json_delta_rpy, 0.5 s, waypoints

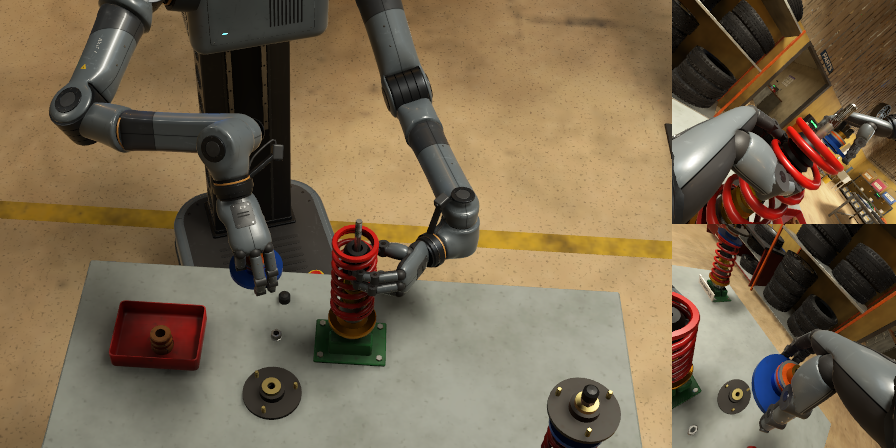R 676 -141 332, 1 -1 -100, 100 7 1, 81, tips 17 -3 125, 28 94 125, 6 95 125, -13 42 57. L 669 40 258, -27 -96 0, -96 27 -10, 37, tips 20 -11 124, 25 -66 124, 6 -63 125, -14 -43 56. Base. Camera 1735 -347 1725, -61 20 -77, 27 96 3

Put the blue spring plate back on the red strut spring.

{"right": {"position": {"x": -11.3, "y": 108.6, "z": 58.5}, "rotation": {"roll": 0.4, "pitch": 0.2, "yaw": 0.8}, "grip": 0.69, "thumb": {"thumb_x": 2.3, "thumb_y": 25.9, "thumb_z": 2.0}, "index": {"index_x": -1.0, "index_y": -15.8, "index_z": 0.9}, "middle": {"middle_x": 0.0, "middle_y": -13.8, "middle_z": -1.2}, "ring": {"ring_x": 0.0, "ring_y": 0.5, "ring_z": -0.5}}, "left": {"position": {"x": -1.2, "y": 0.2, "z": 2.4}, "grip": 0.23, "thumb": {"thumb_x": 1.3, "thumb_y": -37.9, "thumb_z": -9.0}, "index": {"index_x": 1.0, "index_y": 9.1, "index_z": -2.2}, "middle": {"middle_x": 0.0, "middle_y": 28.3, "middle_z": -17.3}, "ring": {"ring_x": 0.1, "ring_y": 0.2, "ring_z": 0.7}}}
